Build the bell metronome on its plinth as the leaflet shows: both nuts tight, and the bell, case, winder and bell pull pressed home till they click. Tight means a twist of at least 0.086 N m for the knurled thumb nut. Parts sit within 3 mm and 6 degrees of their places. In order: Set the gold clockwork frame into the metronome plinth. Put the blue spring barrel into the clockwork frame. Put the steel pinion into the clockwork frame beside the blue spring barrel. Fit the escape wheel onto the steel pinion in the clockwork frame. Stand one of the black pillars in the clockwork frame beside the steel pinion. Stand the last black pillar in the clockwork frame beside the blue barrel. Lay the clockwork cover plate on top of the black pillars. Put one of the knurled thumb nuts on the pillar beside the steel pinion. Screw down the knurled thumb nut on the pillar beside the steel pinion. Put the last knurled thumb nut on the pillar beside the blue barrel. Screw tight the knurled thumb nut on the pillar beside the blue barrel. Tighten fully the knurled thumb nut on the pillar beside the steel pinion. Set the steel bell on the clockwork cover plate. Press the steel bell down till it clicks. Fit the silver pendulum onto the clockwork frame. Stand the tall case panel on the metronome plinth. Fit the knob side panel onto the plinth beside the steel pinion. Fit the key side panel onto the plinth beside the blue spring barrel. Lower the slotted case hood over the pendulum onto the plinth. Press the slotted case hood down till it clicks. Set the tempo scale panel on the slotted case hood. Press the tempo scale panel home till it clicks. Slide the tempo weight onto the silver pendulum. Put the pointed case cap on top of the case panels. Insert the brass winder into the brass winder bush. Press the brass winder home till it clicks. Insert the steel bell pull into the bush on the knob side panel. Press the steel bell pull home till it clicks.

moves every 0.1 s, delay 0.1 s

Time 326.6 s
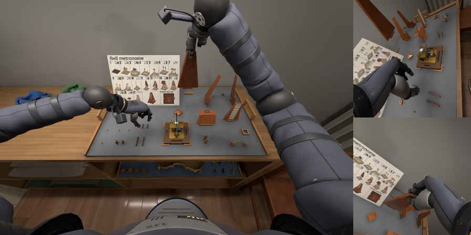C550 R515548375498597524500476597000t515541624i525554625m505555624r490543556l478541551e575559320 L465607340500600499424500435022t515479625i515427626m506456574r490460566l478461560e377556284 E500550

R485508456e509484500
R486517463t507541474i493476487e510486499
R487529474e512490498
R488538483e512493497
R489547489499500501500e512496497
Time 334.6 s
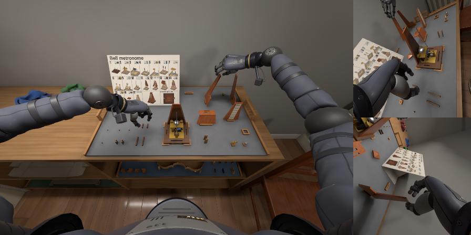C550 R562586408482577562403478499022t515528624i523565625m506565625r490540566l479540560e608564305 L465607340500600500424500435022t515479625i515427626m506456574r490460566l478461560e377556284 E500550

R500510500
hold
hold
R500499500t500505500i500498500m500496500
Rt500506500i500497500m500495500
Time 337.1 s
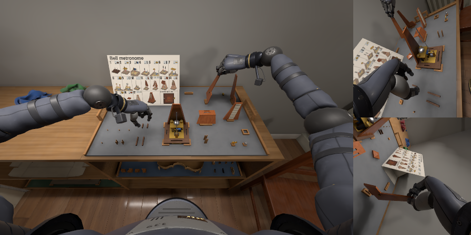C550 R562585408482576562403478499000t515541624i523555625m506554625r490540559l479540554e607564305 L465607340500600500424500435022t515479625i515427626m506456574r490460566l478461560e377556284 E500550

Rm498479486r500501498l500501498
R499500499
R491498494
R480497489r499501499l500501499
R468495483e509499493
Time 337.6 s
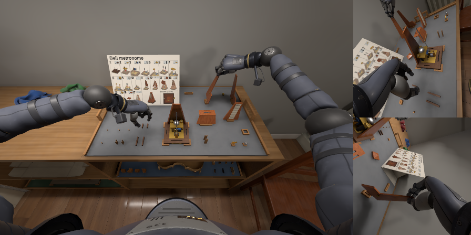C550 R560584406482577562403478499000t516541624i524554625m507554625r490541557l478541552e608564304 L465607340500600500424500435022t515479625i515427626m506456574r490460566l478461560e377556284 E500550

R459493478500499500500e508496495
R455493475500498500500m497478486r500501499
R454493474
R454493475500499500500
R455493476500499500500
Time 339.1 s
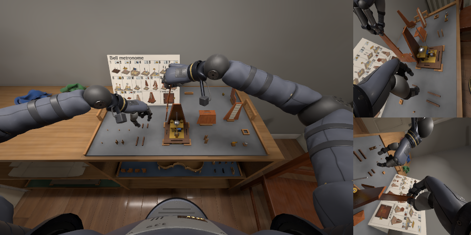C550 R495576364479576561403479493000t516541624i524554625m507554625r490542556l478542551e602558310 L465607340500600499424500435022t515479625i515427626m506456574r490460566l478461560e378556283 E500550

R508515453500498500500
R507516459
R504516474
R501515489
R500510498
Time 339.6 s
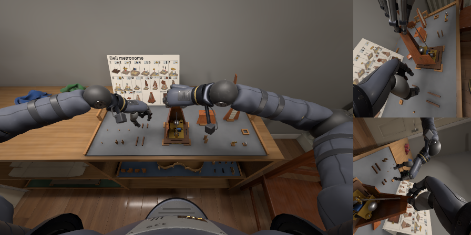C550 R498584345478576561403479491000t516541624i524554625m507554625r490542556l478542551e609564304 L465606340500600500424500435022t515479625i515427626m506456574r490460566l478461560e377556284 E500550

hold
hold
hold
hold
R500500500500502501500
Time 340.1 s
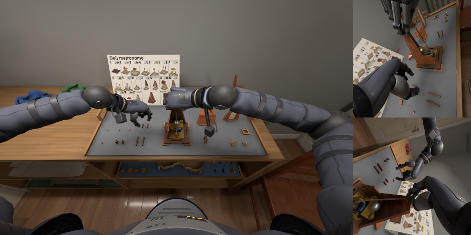C550 R498586345478576561403479491000t516541624i524554625m507554625r490542556l478542551e609565303 L465606340500600500424500435022t515479625i515427626m506456574r490460566l478461560e377556284 E500550

R500500500501503502500
hold
Rt506540475m497477485r500501500
R500500500
hold
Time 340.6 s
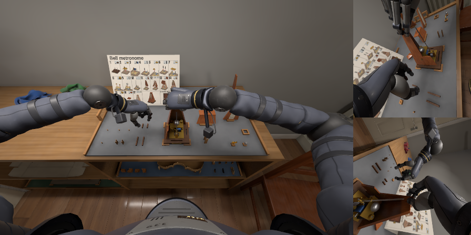C550 R498586345478575562403477494000t516541624i524554625m507554625r490543556l478542551e609567303 L465607340500600500424500435022t515479625i515427626m506456574r490460566l478461560e377556284 E500550

hold
R500501500
R501503501
R501505501
R501506501
R501505501
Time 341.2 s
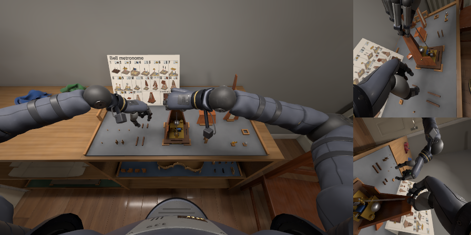C550 R498587345478575562403477494000t516541624i524554625m507554625r490543556l478542551e609567303 L465606340500600500424500435022t515479625i515427626m506456574r490460566l478461560e377556284 E500550

hold
R500504501
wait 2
R500500501
R500496501
R500496501
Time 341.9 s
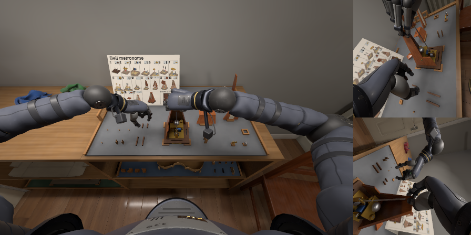C550 R498587345478575562403477494000t516541624i524554625m507554625r490543556l478542551e609568303 L465606340500600500424500435022t515479625i515427626m506456574r490460566l478461560e377556284 E500550

hold
hold
R501501500501500500500
R500503500
R500505500
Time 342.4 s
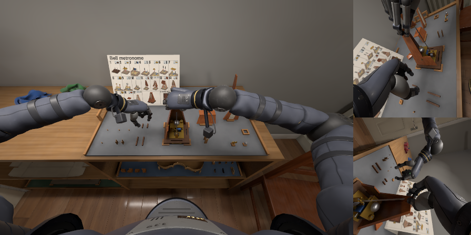C550 R498586345478575563403477493000t516541624i524554625m507554625r490543556l478542551e609567303 L465606340500600500424500435022t515479625i515427626m506456574r490460566l478461560e377556284 E500550

R500505500
R501504500
Rt505540476m497477484
hold
hold
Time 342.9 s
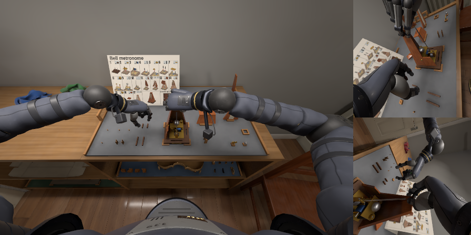C550 R498587345478575563403477493000t516541624i524554625m507554625r490543556l478542551e609568303 L465606340500600500424500435022t515479625i515427626m506456574r490460566l478461560e377556284 E500550

R500499501
R500495501
hold
hold
hold
R501501499
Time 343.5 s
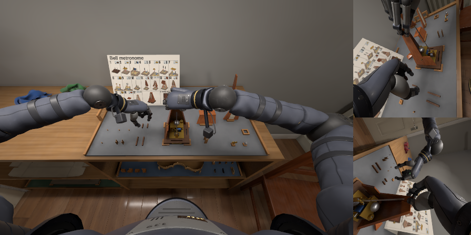C550 R498586345478575562403477494000t516541624i524554625m507554625r490543556l478542551e609567303 L465606340500600500424500435022t515479625i515427626m506456574r490460566l478461560e378556284 E500550

R502502499
hold
R501501500
R501503500
R501506500
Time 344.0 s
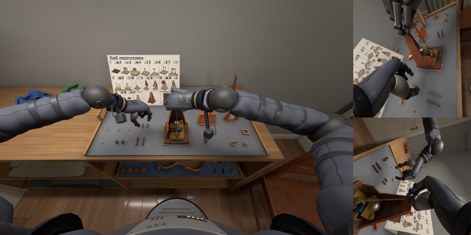C550 R498587345478575563403477493000t516541624i524554625m507554625r490543556l478542551e609567302 L465606340500600500424500435022t515479625i515427626m506456574r490460566l478461560e378556284 E500550

hold
hold
hold
R500499501
R500495501
R500495501
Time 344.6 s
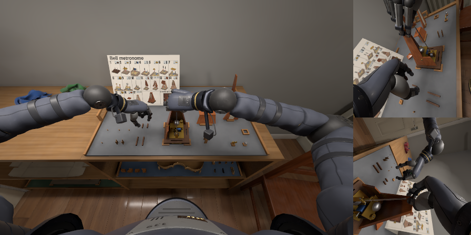C550 R498587344478575563403477493000t516541624i524554625m507554625r490543556l478542551e610568302 L465607340500600500424500435022t515479625i515427626m506456574r490460566l478461560e377556284 E500550

hold
hold
R499500501
R498502502500501499500
R499502502
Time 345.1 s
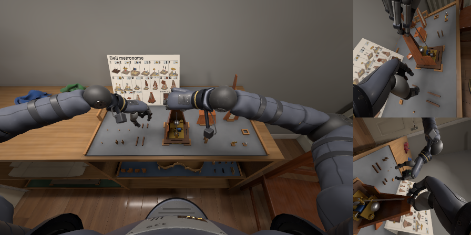C550 R498586345479575563403477494000t516541624i524554625m507554625r490543556l478542551e609567303 L465606340500600500424500435022t515479625i515427626m506456574r490460566l478461560e377556284 E500550

Rt506539476m497476483
R500503501
R500505501
R500505501
hold
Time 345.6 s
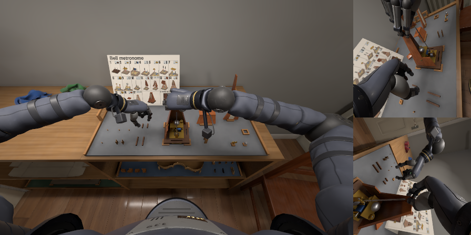C550 R498587345479575563403478494000t516541624i524554625m507553625r490543556l478542551e608568303 L465606340500600500424500435022t515479625i515427626m506456574r490460566l478461560e377556284 E500550

hold
R501499500
R501495500e501494501
R500495501e500493502
hold
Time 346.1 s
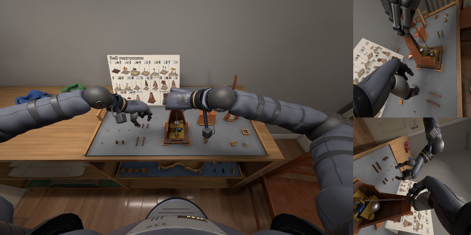C550 R498586345480575562403478494000t516541624i524554625m507553625r490543556l478542551e609566303 L465607340500600500424500435022t515479625i515427626m506456574r490460566l478461560e378556284 E500550

hold
hold
hold
R502501499
R503501498
hold
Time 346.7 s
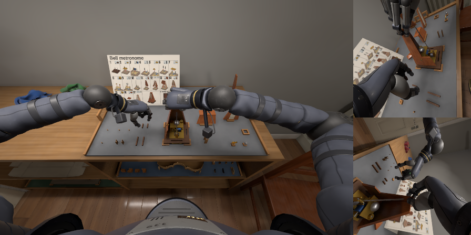C550 R498586345479575563403478494000t516541624i524554625m507553625r490543556l478542551e609566303 L465606340500600500424500435022t515479625i515427626m506456574r490460566l478461560e378556284 E500550

R501501500
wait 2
R500499498
R500499496
R500498496
R500499498
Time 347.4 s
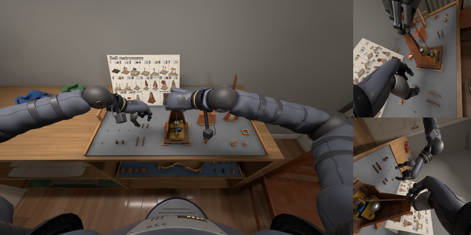C550 R498586344480575563403478494000t516540624i524554625m506553625r490543556l478542551e609566303 L465607340500600500424500435022t515479625i515427626m506456574r490460566l478461560e377556283 E500550

hold
hold
R500502500t505539477
R500503500
R500505500
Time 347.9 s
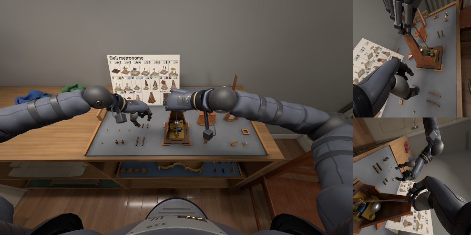C550 R498586343480575563403478494000t516540624i524554625m506553625r490543556l478542551e609566303 L465607340500600500424500435022t515479625i515427626m506456574r490460566l478461560e377556284 E500550

R500506500
R500504500
hold
R500500500
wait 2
R500500502499499500500
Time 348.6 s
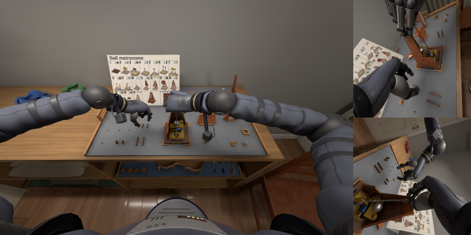C550 R498588344480575563403478494000t516540624i524554625m506553625r490543556l478542551e609568303 L465606340500600500424500435022t515479625i515427626m506456574r490460566l478461560e377556284 E500550

R500500504498499499500
R500499504
hold
R500500500
hold
R500501500
R500506500
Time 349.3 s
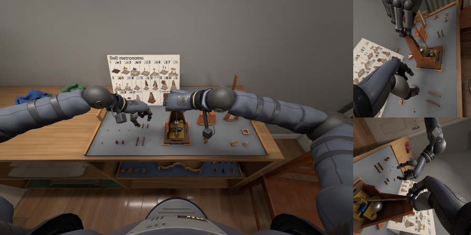C550 R498588345480576561402479494000t516540624i524554625m506553625r490543556l478542551e609567303 L465606340500600500424500435022t515479625i515427626m506456574r490460566l478461560e377556284 E500550

R500511500
R500513500
R501516500
R500517501t507542474m498480488
R500515502
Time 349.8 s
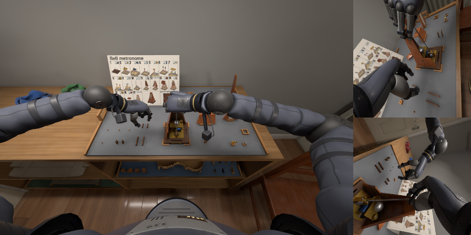C550 R498590345479575563403478493000t515540624i524554625m506553624r490543556l478542551e609569303 L465606340500600500424500435022t515479625i515427626m506456574r490460566l478461560e377556284 E500550

R500507502
R500501502t505533483i496485493m499484491
R500500502t501512496i498494498m500494497
R500501501t499499500i500501500m501500500
Rt500498500i501502500m501502500
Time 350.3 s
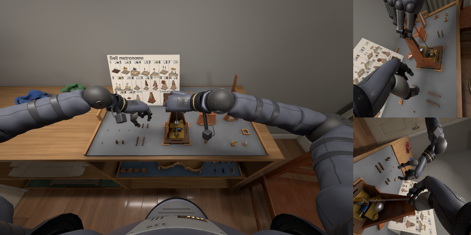C550 R498590344479576561402479494000t515540624i523555625m505554625r490543556l478542551e609568303 L465607340500600500424500435022t515479625i515427626m506456574r490460566l478461560e377556284 E500550

Rt499497500i501503500m500503500
Rt500497499i500503499m499503499
Rt500497500i500503500m500503500
Ri500501500m500502500r500499502l500499501
Rt500498500i500501500m500502500r500498503
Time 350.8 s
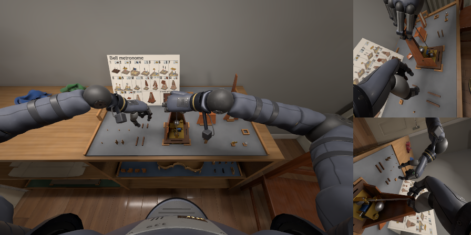C550 R498590345480577561402479494007t515536624i524559625m506558625r490543556l478542551e609568303 L465606340500600500424500435022t515479625i515427626m506456574r490460566l478461560e377556283 E500550

Rt500498500m500501500r500498507l501498505
Ri500501500r500500505l501499504
Rr500499503
Rr500500502l500500502
R501498500r500500502 L500497500
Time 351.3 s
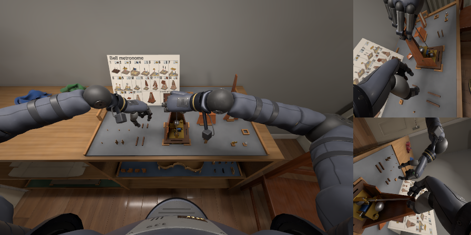C550 R498590345480577561402479494011t514534624i524560625m506560625r490541562l479540556e609568303 L465606340500600500424500435022t515479625i515427626m506456574r490460566l478461560e377556284 E500550

R502489500r500500502l500500502 L500481500
R504478500m500501500r500500502l500500502 L500463500
R504469499 L500454499
R503467499r500499501 L500453499e501481503
R501479499r500499501l501500501e500488503 L500453500e502480504
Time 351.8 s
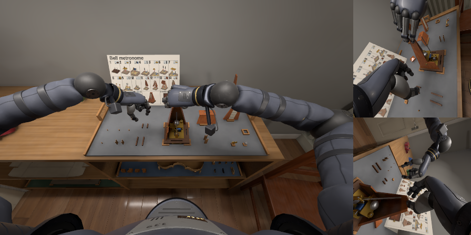C550 R499582345480576561402479494012t515533624i524560625m506560625r490541565l478540559e609563304 L465594340500600500424500435022t515479625i515427626m506456574r490460566l478461560e377551284 E500550

Re501493501 L500456501e503482504
R500500500 L501473500
L501490500
R500500500
hold
